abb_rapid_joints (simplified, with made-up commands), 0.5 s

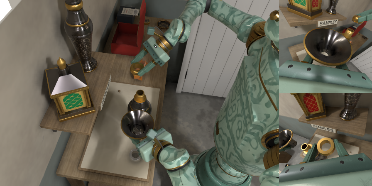R joints 91 53 -82 128 70 -66 -111, 502 -111 1151, 66 45 -60, 56 -83 -1, 57. L joints 102 63 -120 135 11 -33 -87, 454 127 1078, 66 -63 -42, -69 -73 0, 56. Torso joints 382. Base. Camera 397 535 1816, 9 -61 -78, -98 -17 2
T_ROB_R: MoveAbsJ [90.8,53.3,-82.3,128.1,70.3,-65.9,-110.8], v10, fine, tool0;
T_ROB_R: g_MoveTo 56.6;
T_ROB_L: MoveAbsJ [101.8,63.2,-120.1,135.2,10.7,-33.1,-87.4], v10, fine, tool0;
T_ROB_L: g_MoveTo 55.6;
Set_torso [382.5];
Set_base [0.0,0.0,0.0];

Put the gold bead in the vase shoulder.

T_ROB_R: MoveAbsJ [91.5,41.8,-83.6,129.5,67.0,-76.2,-96.3], v150, fine, tool0;
T_ROB_R: g_MoveTo 46.4;
T_ROB_L: MoveAbsJ [101.8,63.2,-120.1,135.3,10.6,-33.1,-87.3], v10, fine, tool0;
T_ROB_L: g_MoveTo 45.6;
Set_base [0.0,0.2,0.0];
